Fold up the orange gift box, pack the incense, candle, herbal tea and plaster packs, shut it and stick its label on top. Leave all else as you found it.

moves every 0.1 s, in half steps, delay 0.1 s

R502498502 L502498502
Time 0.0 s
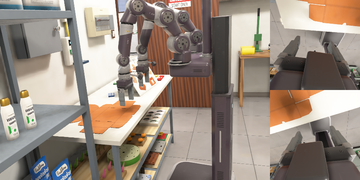C515 R504599649500600500543500590094e537481658 L478602568501600500542500591094e501479574

B500500505
B500501517
B501502532
B501503546
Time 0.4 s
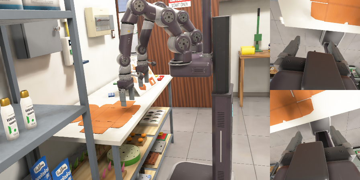C515 R503599646500600500539500592094e536481657 L480602564501600500539500592094e502479572

L502498498 B501504558
B501505565
R504498500 B501505567
B500505566
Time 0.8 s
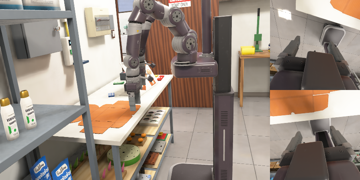C515 R499599629500600500522500598094e530481647 L491602544501600500522499598094e511479557

B500504560
B501503549
B501502536
B500501521
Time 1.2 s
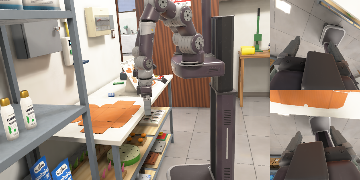C515 R499599614500600500507500600094e526481634 L504602528500600501507499600094e523479542

hold
hold
hold
hold
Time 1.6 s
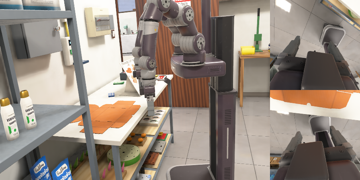C515 R499599610500600500503500600094e526481632 L507602526500600500503500600094e526479540

hold
R498500508500500500460 L490500504492502510460
R493502516500500500460 L480500509487502521460
R491504518500502500460 L478498509483502525460
R491504518500502502460 L478498505483504525460
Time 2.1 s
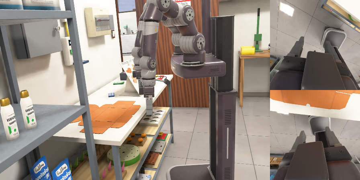C515 R498600612500600500503500600055e525482633 L505603526493600496504505600056e526479541

R491502516500500502460 L478498507483504525460
R493502516500500500485 L476498509485504527460
R489504519500502500500 L476500509485504525460
R472512543498504502500 L449506526491506518479
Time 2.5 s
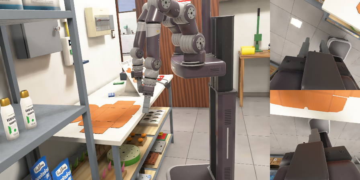C515 R496601615500600500504500600000e523482634 L500603527474595483504518598021e527480545

R449520576498504502500 L414514548501508512500
R436526593498506504500 L394520559506510508500
R434528597498506508500 L391520561508508508500
R436528595500504510500 L393518561508504510500
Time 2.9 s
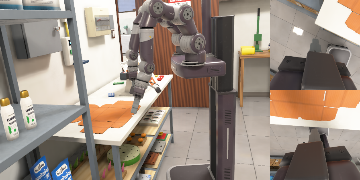C515 R485605629498600498507502600000e515486643 L483606535464592483507521598000e518486551

R436526595500502510500 L394518559509504514500
R436526595501502512500 L392518559509502514500
R434526597503500514500 L391518561509500514500
R432526597505498516500 L391516561511498516500
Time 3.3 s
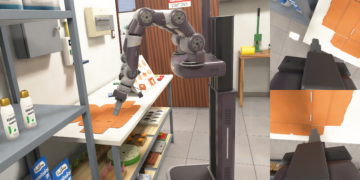C515 R471611649492600497509503599000e507492657 L459611547457589489508516598000e508494559

R432528597505498518500 L390516559511496518500
R430532595505502522500 L390516559511496520500
R428536593507506526500 L392516559513494519500
R439542571507504520500 L400518552513496525500
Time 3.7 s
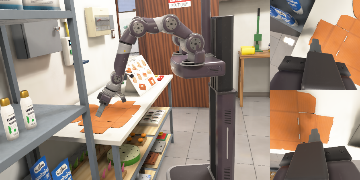C515 R457617668482598499508502600000e502501670 L437615559448585493504510599000e499506567

R456548544 L410518546511500532500
R465550528 L420520542511500532500
R473544517 L429540535507500522500
R480534509 L439558529
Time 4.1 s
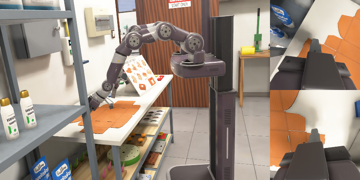C515 R444629682472596503510500599000e497515676 L413620571431572499500501600000e494522572

R490518504 L461556518
Re500510500 L480540509e554634506
L494518502e554600502
L504504502
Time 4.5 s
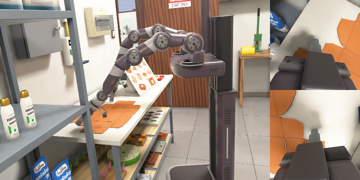C515 R441634683472596503510500599000e496521677 L402632575428570500501500600000e495544574

hold
L500498500
hold
hold
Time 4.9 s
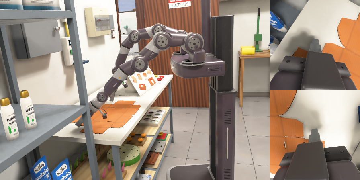C515 R441634683471596503510500599000e496521677 L402633575428570501501500600000e500550574

hold
L504496498
R504496498 L504494498
L504496498
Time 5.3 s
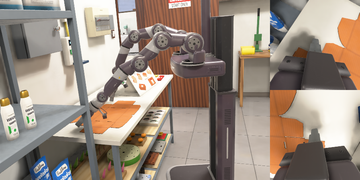C515 R441634683471596503510500599000e496521677 L403633575428569500501500600000e500550574

hold
hold
hold
R502500500 L502500500
R502504500 L502504500
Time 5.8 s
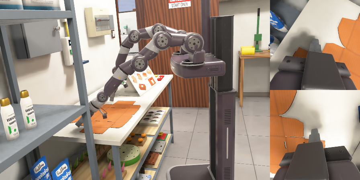C515 R441634683471596503510500599000e496521677 L403633575428569500501500600000e499550574

R502508500 L504506500
R502508500 L502506500e496506500
R502508500e498508500 L502506500e492504500
R502508500e494506500 L502506500e494506500
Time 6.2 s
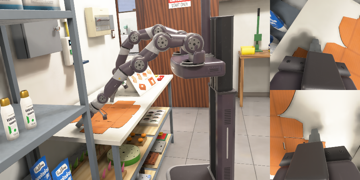C515 R441636683471596503510500599000e496522677 L403634575428569500501500600000e499551574

R502508500e492506500 L502506500e494508500
R502498500e504504500 L504496500e500502500
hold
hold
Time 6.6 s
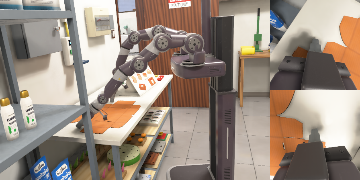C515 R441636683471596503510500599000e496523677 L403635575428570500501500600000e498551574

hold
hold
L502498498
L504500498
R506500498 L508502496
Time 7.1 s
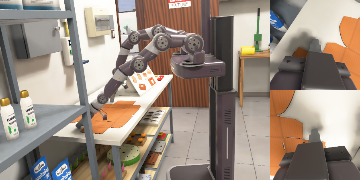C515 R441636683471596503510500599000e496523677 L403635575428569500501500600000e499551574

R514502493500500498500 L514502493502498500500e496494498
R530504489500500492500 L530504489502496500500
R547504484499498488500 L547504482
R563504477497496484500 L563504477500496498500
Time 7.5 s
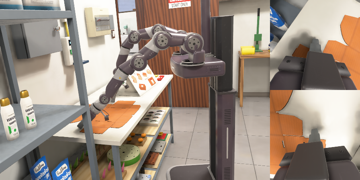C515 R444636682474596503510500599000e496521676 L406635574427568500499499600000e499548574

R571504473497496482500 L573504473
R571504475497496482500 L571506473500494496500
R569504475499496480500 L569506473500494496500
R567504475499494480500 L569508475500494496500
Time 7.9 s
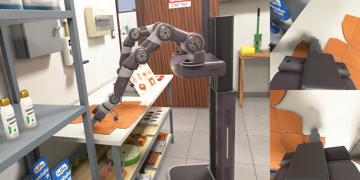C515 R458637677485599501507500600000e497517674 L420635568427568497496499600000e502540571

R571504475499494482500 L571508475500494496500
R569504475497494480500 L573508475500494496500
R571502475499494482500 L573508475500494496500
R567502475499494482500 L571510475500492496500
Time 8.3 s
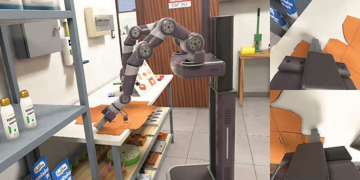C515 R472637672498600500503500600000e498515672 L434635563427568495492500600000e507533569

R561500477499494482500 L567510477500492496500
R545500482499496486500 L553510482500494496500
R534500489500498490500 L534510489
R518502493 L520510493
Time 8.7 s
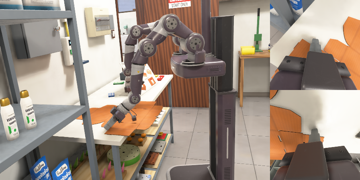C515 R483637668509600501499499600000e499513668 L446635560427568491488500599000e511530567

L512510495502498494500
hold
L510508498
hold
R502498498 L506504498
